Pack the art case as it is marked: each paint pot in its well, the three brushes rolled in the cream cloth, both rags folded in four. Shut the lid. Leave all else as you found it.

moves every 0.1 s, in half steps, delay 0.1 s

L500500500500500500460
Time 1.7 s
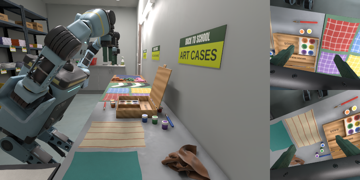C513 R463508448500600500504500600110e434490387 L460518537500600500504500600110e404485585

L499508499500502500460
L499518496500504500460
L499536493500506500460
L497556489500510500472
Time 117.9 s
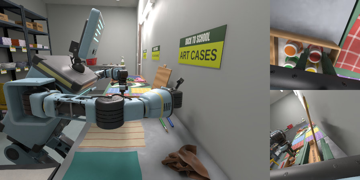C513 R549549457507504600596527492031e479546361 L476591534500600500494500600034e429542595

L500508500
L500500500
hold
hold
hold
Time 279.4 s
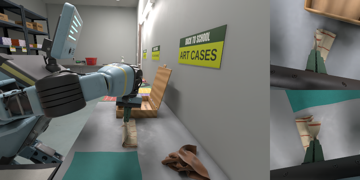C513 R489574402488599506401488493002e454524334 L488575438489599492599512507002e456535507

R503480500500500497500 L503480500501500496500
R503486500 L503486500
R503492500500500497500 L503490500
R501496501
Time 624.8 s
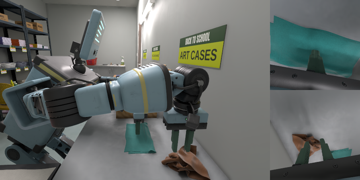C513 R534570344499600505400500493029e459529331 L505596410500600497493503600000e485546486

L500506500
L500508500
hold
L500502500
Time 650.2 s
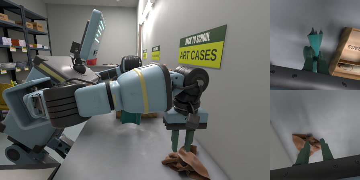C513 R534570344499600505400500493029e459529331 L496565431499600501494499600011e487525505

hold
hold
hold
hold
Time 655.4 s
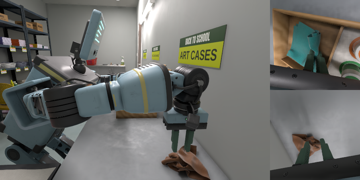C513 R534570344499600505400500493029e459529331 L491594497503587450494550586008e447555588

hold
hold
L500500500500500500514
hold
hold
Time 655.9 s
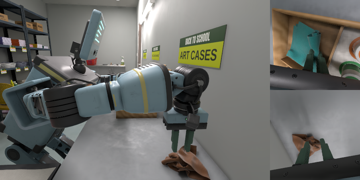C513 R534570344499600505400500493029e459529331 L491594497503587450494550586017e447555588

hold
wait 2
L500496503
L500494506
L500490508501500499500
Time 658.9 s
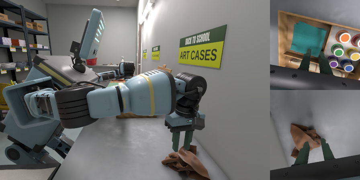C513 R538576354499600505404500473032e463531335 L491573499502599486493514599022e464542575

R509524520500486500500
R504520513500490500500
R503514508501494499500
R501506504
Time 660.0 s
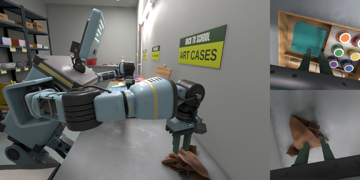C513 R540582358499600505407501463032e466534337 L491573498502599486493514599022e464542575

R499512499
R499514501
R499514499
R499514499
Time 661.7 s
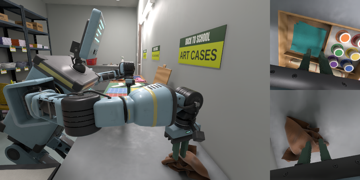C513 R539588358498600505407500462015e466537336 L491573498502599486493514599022e464542575

hold
hold
R500500500500500500494
R500500500500500500494
R500500500500500500495
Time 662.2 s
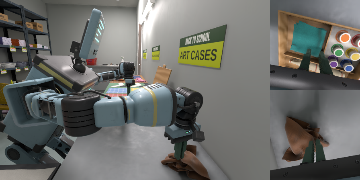C513 R539588358498600505407500463004e466537336 L491573498502599486493514599022e464542575

hold
hold
hold
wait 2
R500492500 L500500497500500500518
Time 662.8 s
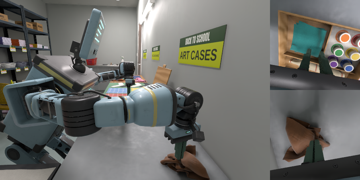C513 R539588358498600505407500463002e466537336 L491573498502599486493514599022e464542575

R500484500 L501498496
R499474501500502497500e494484494 L500494494
R497466503501502496500e490480493 L499490493499500501500e504498499
R496460501503502494500e490478493 L500488492e504492496
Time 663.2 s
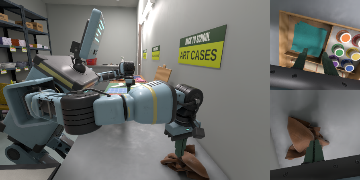C513 R539584358499600505407501464002e465535336 L491573498501599486493514599040e465542574

R496458501501504496500e491484494 L501488490500502500500
R496456504503504494500e490484493 L503488489500508497500
R493458507504504496500 L503490489501514493500
R489456511504504493500 L503488486501520490500
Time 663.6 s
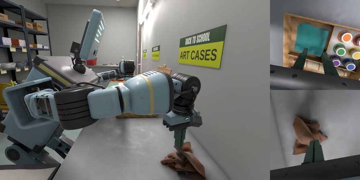C513 R538575359503600506406505466002e463531334 L491570496501599486496514599040e467540573

R485458513504504493500 L504490484501528487500
R485458513504506493500 L505490483501530484500
R485458513506506494500 L505490483501532484500
R485456513506506494500 L504488482500532486500
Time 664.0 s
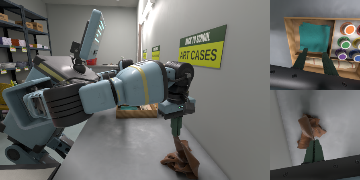C513 R535566361508599509405511469002e459528332 L492568492508599486516513598040e469539570

R485456513504506493500 L504488482501532487500
R485456516504504493500e483480492 L504490482503530486500
R486456514504504493500 L504490482501530484500
R485456513504506493500 L504490482500532486500
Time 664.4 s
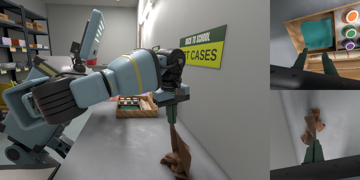C513 R532556364514598512405517474002e456525329 L493566488515598484541508591040e471538568

R483456514504506493500 L505490483500532486500
R483456517506506491500 L504490482498530487500
R480456520506506491500 L504490479496530487500
R476456521506504491500 L505492474491532489500
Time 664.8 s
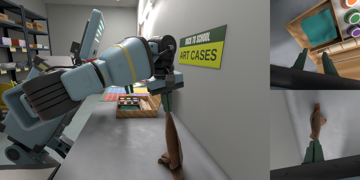C513 R528546368520597515405523479002e453522328 L494563484521595479562503579040e472539566

R473456527506504491500e483482495 L507494473489532492500e499508504
R472456529506504491500e480478495 L507494473487530493500
R471454530506504491500e483484495 L505492474487530493500
R471454530506504491500e493498496 L505492472486530495500
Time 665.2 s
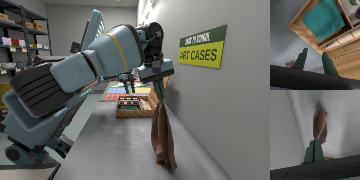C513 R522537373527595517406530483002e449518326 L495561478522592467579503561040e472540567

R471456530506504491500e499500499 L505494472484530493500
R472456529506504491500 L507494473484530493500
R469454529506504491500 L504492473486532495500
R471454530506502491500e500496503 L503492472487532493500
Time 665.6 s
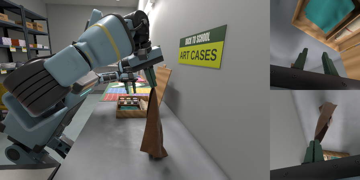C513 R515525380535591520408538488002e447516326 L497560472516585451592504538040e472546566

R471456530506502491500 L505492472486530492500
R473460527506504491500 L505494474486528495500
R475460526506504491500 L503494477486526495500
R480468520 L500496483490520496500
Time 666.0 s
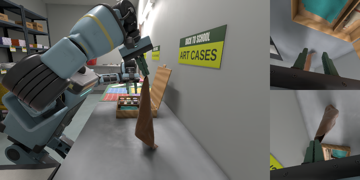C513 R509517386541588523411544491002e447515326 L497558466509580440598502518040e474549565

R487480513503502497500e504498504 L500496489494514497500
R494492506 L503498494
R499498501 L501500499499502499500
hold
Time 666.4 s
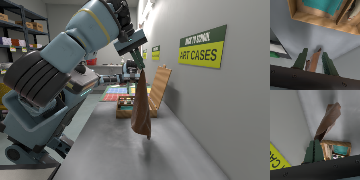C513 R506512389544587524412547494002e447514327 L498557464504576436600500507040e475551563

hold
hold
hold
hold
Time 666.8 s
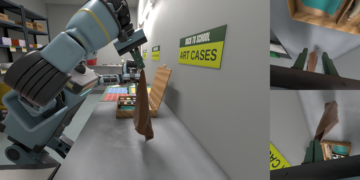C513 R506512389544587524412546494002e447513328 L498557464504576435600500507040e474552564

hold
hold
hold
hold
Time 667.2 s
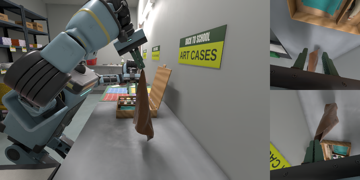C513 R506512389544587524412546494002e447513328 L498557464504576435600500507040e474552564

hold
hold
hold
hold
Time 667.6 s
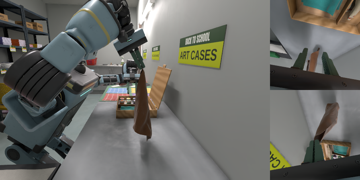C513 R506512389544587524412546494002e447513328 L498557464504576435600500507040e474552564

hold
hold
hold
hold
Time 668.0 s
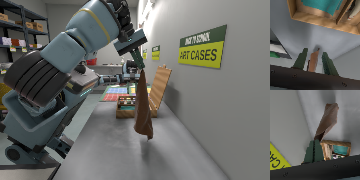C513 R506512389544587524412546494002e447513328 L498557464504576435600500507040e474552564

hold
hold
hold
hold
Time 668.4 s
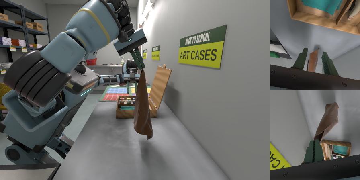C513 R506512389544587524412546494002e447513328 L498557464504576435600500507040e474552564

hold
hold
hold
hold
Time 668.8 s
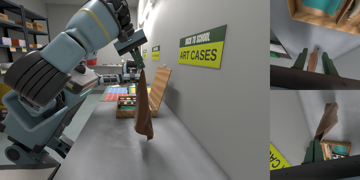C513 R506512389544587524412546494002e447513328 L498557464504576435600500507040e474552564

hold
hold
hold
hold
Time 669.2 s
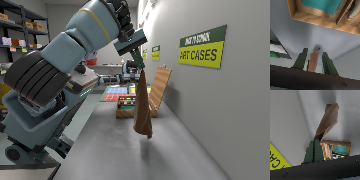C513 R506512389544587524412546494002e447513328 L498557464504576435600500507040e474552564

hold
hold
hold
hold
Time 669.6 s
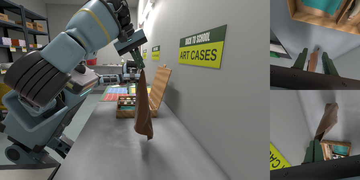C513 R506512389544587524412546494002e447513328 L498557464504576435600500507040e474552564

hold
hold
hold
hold
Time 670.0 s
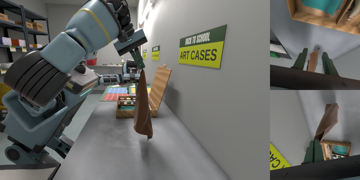C513 R506512389544587524412546494002e447513328 L498557464504576435600500507040e474552564

hold
hold
hold
hold
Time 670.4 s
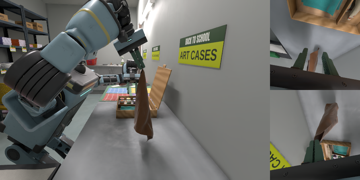C513 R506512389544587524412546494002e447513328 L498557464504576435600500507040e474552564

hold
hold
hold
hold
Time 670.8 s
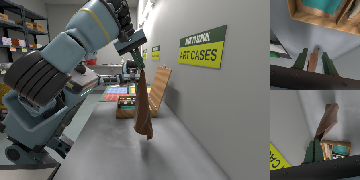C513 R506512389544587524412546494002e447513328 L498557464504576435600500507040e474552564

hold
hold
hold
hold
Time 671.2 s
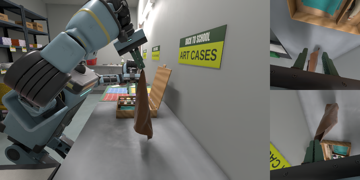C513 R506512389544587524412546494002e447513328 L498557464504576435600500507040e474552564

hold
hold
hold
R500500503501504501500
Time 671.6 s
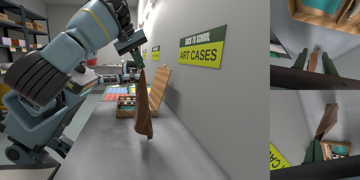C513 R506512389544587524412546494002e447513328 L498557464504576435600500507040e474552564

R499500507503508503500 L500500503
R499498513504512504500 L500500506
R500498517506516508500 L499500510
R500496520507520510500 L499500510501500501500
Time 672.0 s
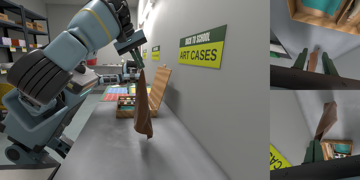C513 R506512391543587523410544501002e448513329 L498557464505576435600500507040e474552564

R499496521509522511500 L499500510
R499496518509522511500 L500500511
R500498520509522511500 L500500511
R500498520510522510500 L499500510
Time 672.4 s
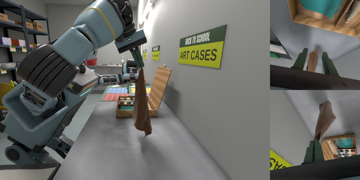C513 R506511395539589521408536519002e450510332 L497557467504577436600500507040e473552566

R499498521507522510500 L499500510
R499496521507522510500 L499500510
R500496523509522511500 L499500510
R500496520509520511500e504486516 L499500510
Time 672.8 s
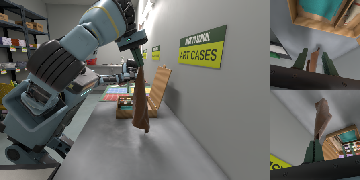C513 R506510400536591520411527536002e453507336 L497557469504577436600500507040e472552567

R499498521510520510500e503486514 L500500511
R499498521510522510500e503488514 L500500511
R499498521510522510500 L500500508
R499498521510520510500 L500498508
